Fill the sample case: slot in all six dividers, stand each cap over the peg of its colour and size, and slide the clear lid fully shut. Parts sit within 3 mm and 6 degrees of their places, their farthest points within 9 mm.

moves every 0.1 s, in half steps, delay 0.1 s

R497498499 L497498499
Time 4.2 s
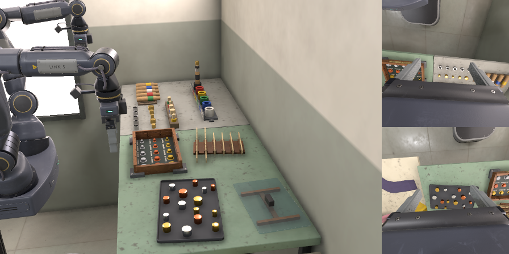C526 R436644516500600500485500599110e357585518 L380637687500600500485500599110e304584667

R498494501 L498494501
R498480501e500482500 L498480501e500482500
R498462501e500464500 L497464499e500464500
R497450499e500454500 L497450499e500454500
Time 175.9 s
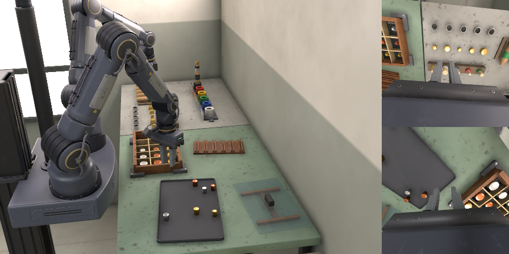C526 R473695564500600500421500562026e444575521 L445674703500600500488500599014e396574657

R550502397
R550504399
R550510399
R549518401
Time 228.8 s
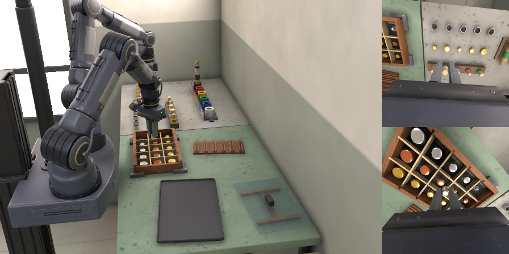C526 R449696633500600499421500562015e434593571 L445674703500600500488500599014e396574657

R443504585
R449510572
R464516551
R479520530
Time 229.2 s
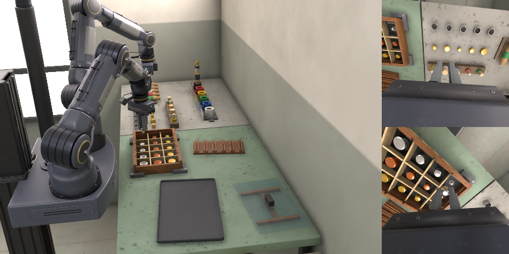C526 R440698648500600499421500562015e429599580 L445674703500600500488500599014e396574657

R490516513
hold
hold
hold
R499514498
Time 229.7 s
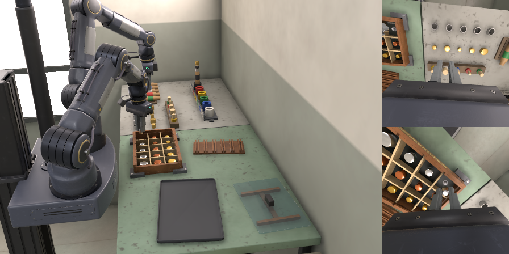C526 R438701651500600500421500562015e427603583 L445674703500600500488500599014e396574657

R499530498
R499538498
R499536498
R497532499
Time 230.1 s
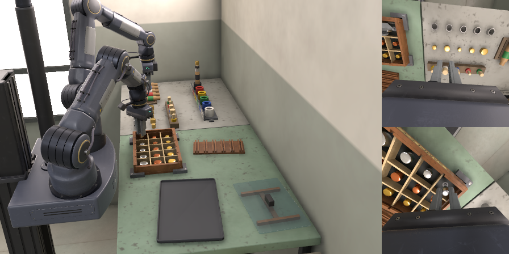C526 R438706651500600500421500562015e428606585 L445674703500600500488500599014e396574657

R497522499
R497512499
hold
R499498498
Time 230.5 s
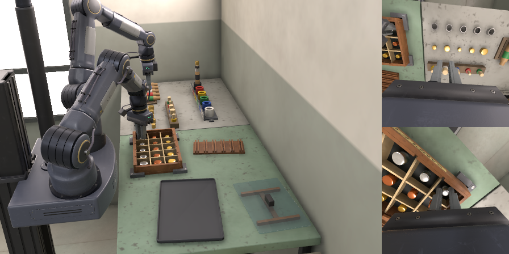C526 R438711651500600500421500562015e428609586 L445674703500600500488500599014e396574657

hold
R499498498500500500510
R499498496500500500507
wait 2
R497496499
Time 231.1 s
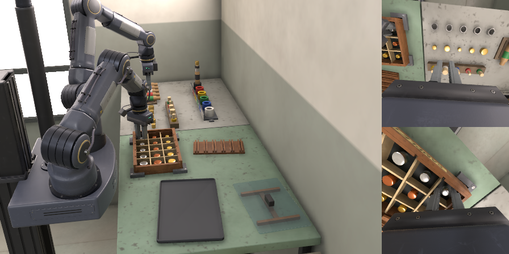C526 R438711651500600500421500562025e428609586 L445674703500600500488500599014e396574657

R497482499
R497464499
R499444498
R500432496
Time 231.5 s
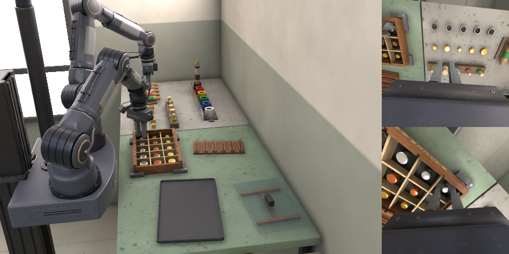C526 R438705651500600500421500562022e428605585 L445674703500600500488500599014e396574657

R513434484500498500500
R528448468500494500500
R551470444500490500500
R567484429500486500500
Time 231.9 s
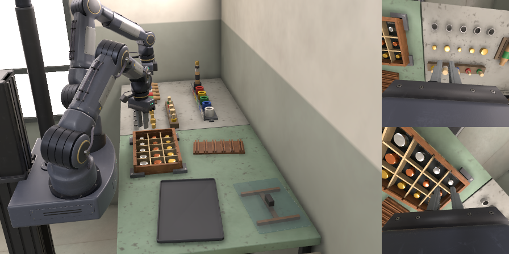C526 R444694645500600500419500559022e431597577 L445674703500600500488500599014e396574657

R576494419500484500500
R575498417500484500500
R575500417499482498500
R576500419499482498500
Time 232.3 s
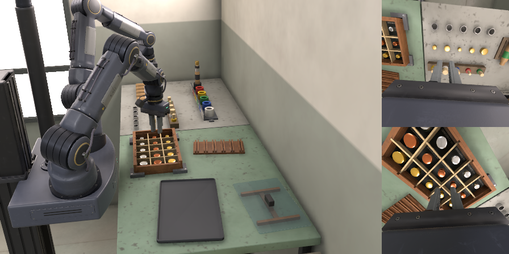C526 R460694628500600500413500549022e441592565 L445674703500600500488500599014e396574657

R579500417500484500500
R577500418500484500500
R577500416500484500500
R574500420500484500500
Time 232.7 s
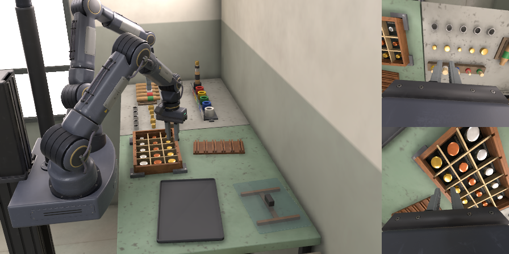C526 R477694611500600501407500538022e450590553 L445674703500600500488500599014e396574657

R577500416499484498500
R577500418499484498500
R576500419500484500500
R577500416500484500500
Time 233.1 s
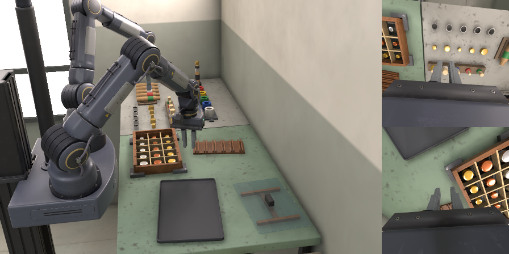C526 R491695596500600500404500528022e456590544 L445674703500600500488500599014e396574657

R579500415500482500500
R577500418499482498500
R574500420499484498500
R576500419500484500500
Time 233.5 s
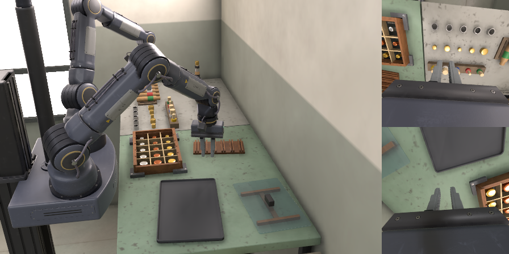C526 R509695577500600500401500514022e464593530 L445674703500600500488500599014e396574657

R579500415500484500500
R576502419500484500500
R576502419499484498500
R577500418499482498500
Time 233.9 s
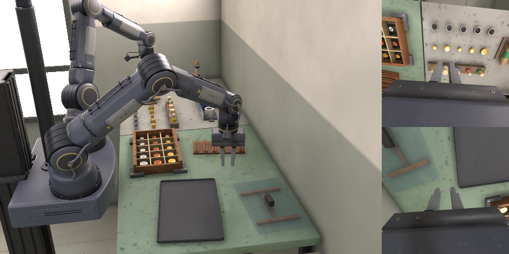C526 R524695562500600500400500504022e468597522 L445674703500600500488500599014e396574657

R576500419500484500500
R575504417500484500500
R575510417500484500500
R573514422499484498500
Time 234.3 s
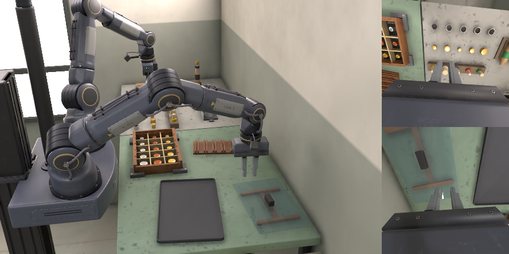C526 R542696543499600500400500490022e475609513 L445674703500600500488500599014e396574657

R561524435499486498500
R548530447499490498500
R527532470500494500500
R511526485
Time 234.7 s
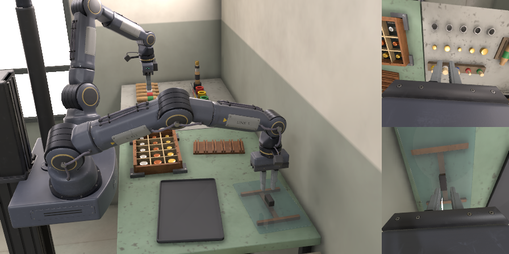C526 R552702532500600500402500482022e480620512 L445674703500600500488500599014e396574657

R502514495
R499504498
hold
hold
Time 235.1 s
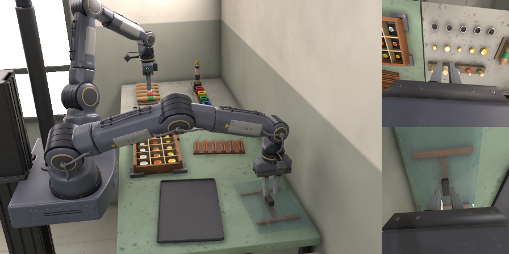C526 R553704532500600500402500482022e481622512 L445674703500600500488500599014e396574657

hold
hold
R497498499502500499508
hold
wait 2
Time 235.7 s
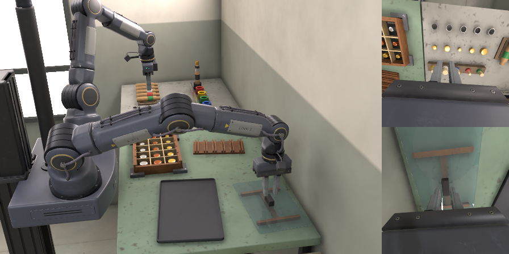C526 R553704532500600501402500482030e481622511 L445674703500600500488500599014e396574657

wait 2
R497504499
R497512499
R497522499
R497528499
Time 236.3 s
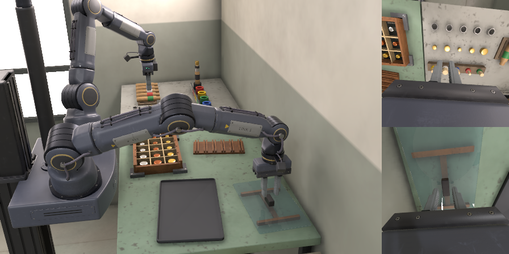C526 R553706532500600501402500482030e481623512 L445674703500600500488500599014e396574657

R497530499
R497524499
R497514499
hold
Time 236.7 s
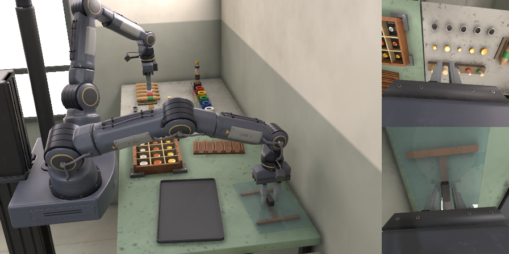C526 R553711532500600501402500482030e482626512 L445674703500600500488500599014e396574657

hold
hold
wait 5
R498498501499498498470
hold
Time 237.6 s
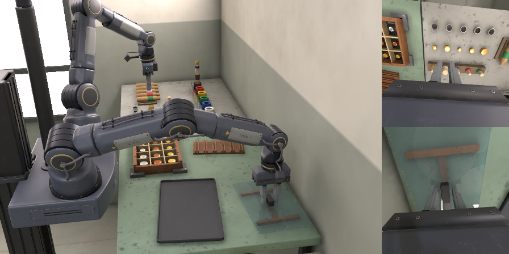C526 R553712532500600501402500482030e482626512 L445674703500600500488500599014e396574657

R497498499500500500500
hold
hold
hold
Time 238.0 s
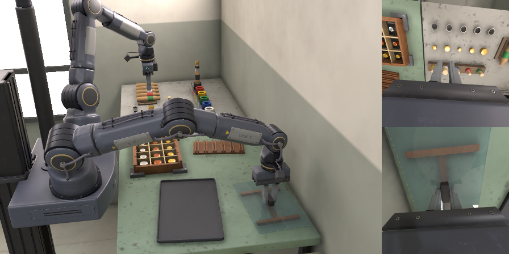C526 R553712532500600500402500482018e482626512 L445674703500600500488500599014e396574657

R497492499
R496476500
R487456501
R473440502
R446444506
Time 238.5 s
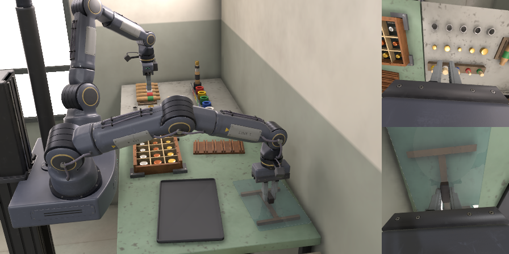C526 R552708532500600500402500482018e481622511 L445674703500600500488500599014e396574657

R416460509500502500500
R393480512
R387492514501502502500
R386498515501502502500
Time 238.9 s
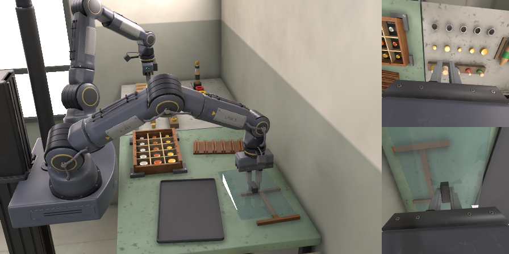C526 R537700535501600500402501483018e472605507 L445674703500600500488500599014e396574657

R387500514501504502500
R388500516
R388500516500502500500
R387500514
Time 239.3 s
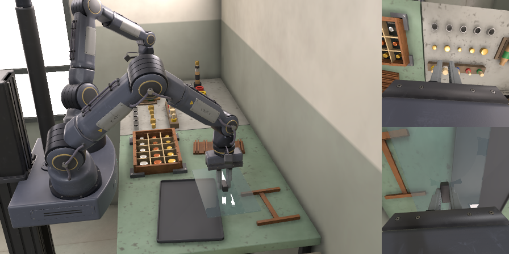C526 R513700538501600501401501485018e462591504 L445674703500600500488500599014e396574657

R387498514501502502500
R386498515501502502500
R390500515
R388502516500502500500
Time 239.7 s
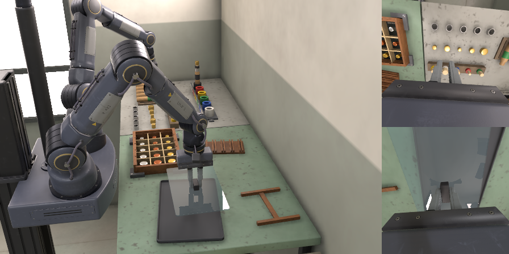C526 R490701542501600501401501486018e453582505 L445674703500600500488500599014e396574657

R391502519500504500500
R407506526
R433514537
R459520538499500503500
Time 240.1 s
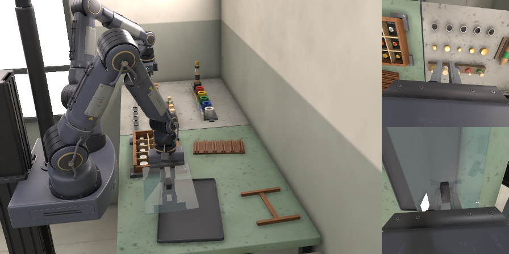C526 R467702547501600501401501488018e446576513 L445673703500600500488500599014e396574657

R480518531
R493510520
R497504508
R498498501502500499500
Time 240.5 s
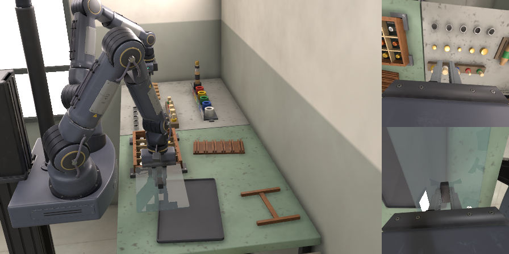C526 R463706553500600500401500489018e448578519 L445674703500600500488500599014e396574657

hold
hold
hold
R500498500
R499498503
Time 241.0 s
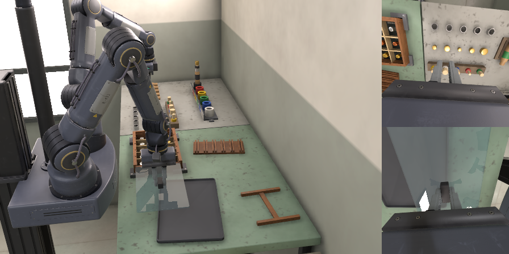C526 R463706553500600501401500489018e448578519 L445674703500600500488500599014e396574657

R498498507
R497498510
R497498510
R497498510
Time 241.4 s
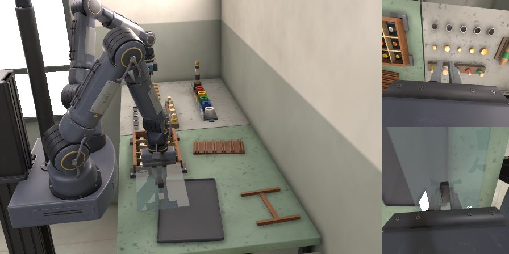C526 R463706555500600501401500488018e448578520 L445674703500600500488500599014e396574657

R497498510
R495498510
R495498509
R498498505
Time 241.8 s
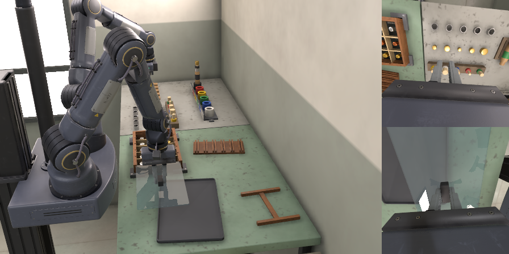C526 R463706558500600501401500488018e449578522 L445674703500600500488500599014e396574657

hold
hold
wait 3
R499498496
hold
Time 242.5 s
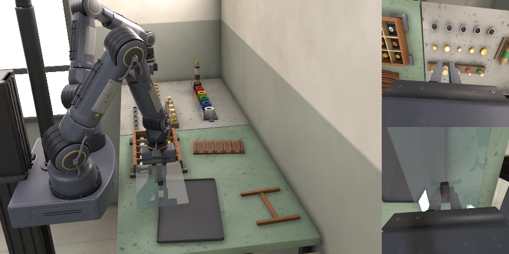C526 R463706558500600501401500489018e449578522 L445674703500600500488500599014e396574657

R499498496
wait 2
R496498512
R494498528
R492498546
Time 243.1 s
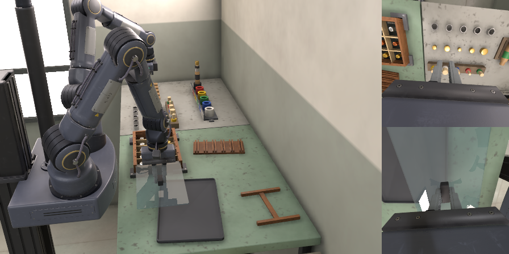C526 R463706560500600501401500489018e449579524 L445674703500600500488500599014e396574657

R491498555
R490498566
R489498577
R488498584
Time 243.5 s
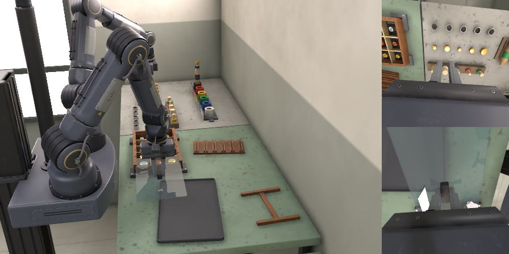C526 R461706572500600500401500489018e450581534 L445674703500600500488500599014e396574657

R487498587
R486498585
R488496584
R488496584
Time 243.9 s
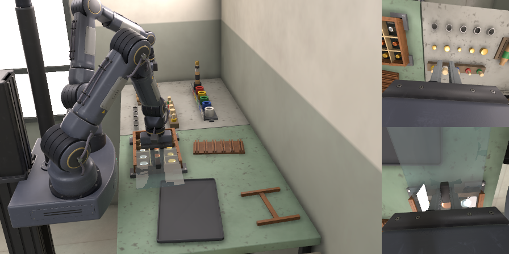C526 R459706588500600500401500489018e449584543 L445674703500600500488500599014e396574657

R488498584
R488498584
R488498584
R488496580
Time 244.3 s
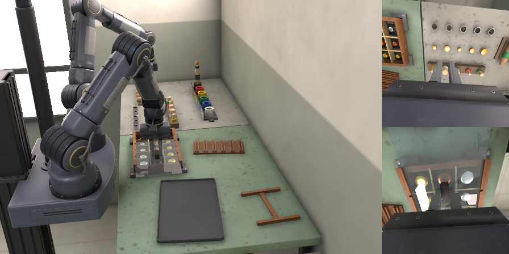C526 R457706609500600500401500489018e448591557 L445674703500600500488500599014e396574657

R490496573
R491498555
R494498539
R495498526
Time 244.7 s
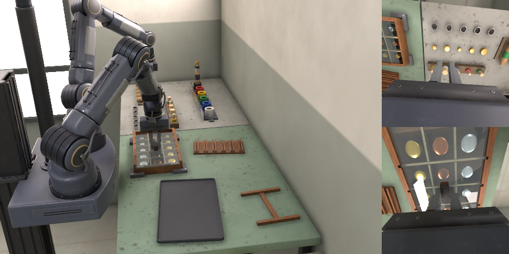C526 R455706623500600500401500489018e446596565 L445674703500600500488500599014e396574657

R496496517
R497496508
hold
R499498503
